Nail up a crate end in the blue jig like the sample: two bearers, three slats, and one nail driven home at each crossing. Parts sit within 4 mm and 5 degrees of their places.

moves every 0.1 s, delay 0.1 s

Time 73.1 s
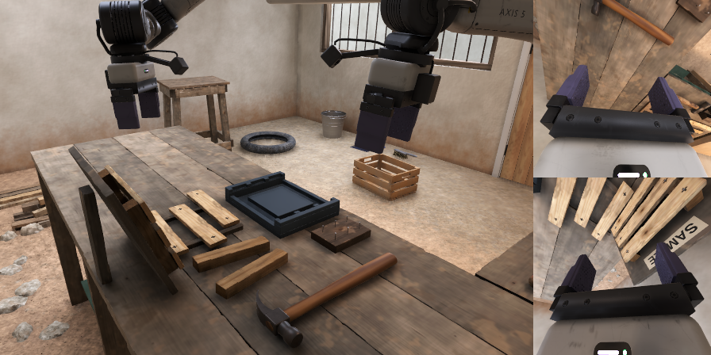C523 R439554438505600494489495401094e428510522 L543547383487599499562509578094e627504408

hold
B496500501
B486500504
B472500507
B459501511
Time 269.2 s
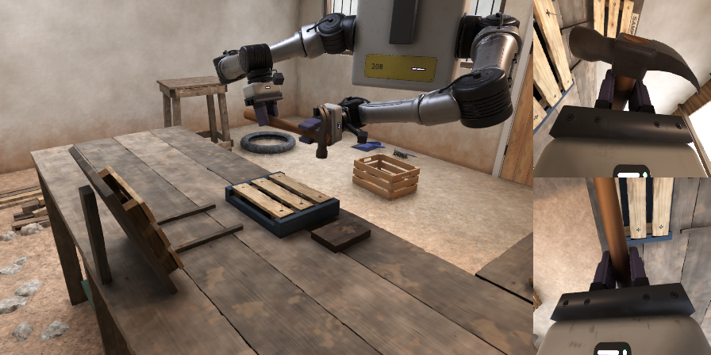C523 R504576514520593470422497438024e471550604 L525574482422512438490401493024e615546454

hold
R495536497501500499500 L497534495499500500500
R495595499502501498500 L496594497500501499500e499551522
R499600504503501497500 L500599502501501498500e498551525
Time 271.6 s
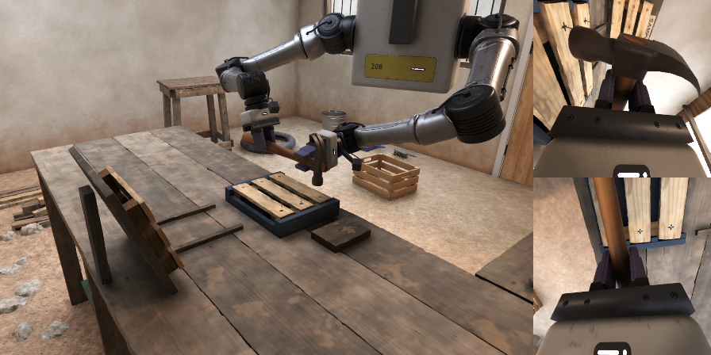C523 R503606514522593472421500439024e475560607 L523602482421513440490401492025e615561460

R500414501 L502418500e500454479
R494449496 L496448493e501475488
R495557497 L496556495e500532515
R504586506 L505586504e500547522
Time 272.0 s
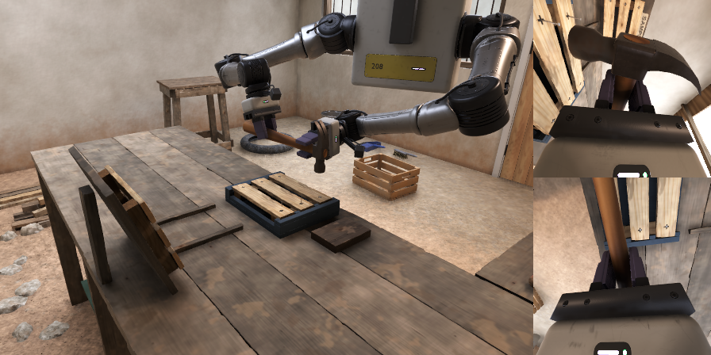C523 R502597512522593471421499439024e474557606 L522595480421514440489401491024e615557458

R506493508 L507491506e500496498
R497410499 L501415498e501452478
R494468496 L495468494e501484492
R497576499 L498575497e500542520
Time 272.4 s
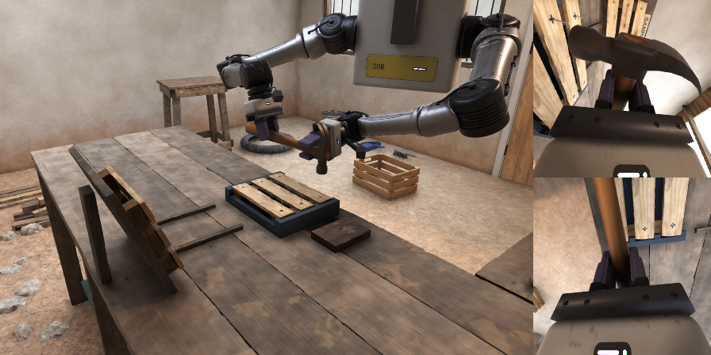C523 R502587513521593471421499438024e473553606 L522584480422514440488401492024e615551456

R505574507 L507573505
R505467507 L507465505e500481491
R496411498 L500417497e502456479
R493489495 L494488494e501495497
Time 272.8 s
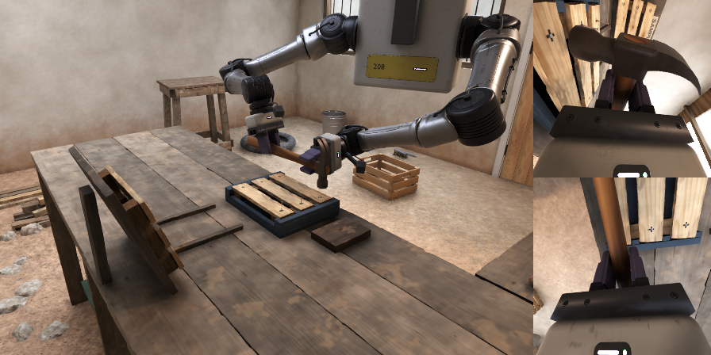C523 R504586514522593471421500438024e472553606 L524584482422515439488401491024e615551456

R498588500 L499587498e500548523
R507555508501501500500 L508554507499500501500e500530514
R505442506500500502500 L506439505497499502500e500469486
R496398498499500503500 L500400497500499504500e502450477
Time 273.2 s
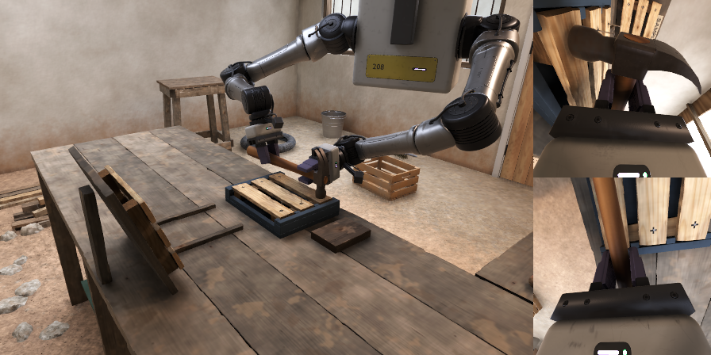C523 R505593516521593471421498438024e473555607 L526591484422513439490401492024e615555457

R495439497 L496437494498501502500e501466486
R500486502 L501484499
L504501502
hold
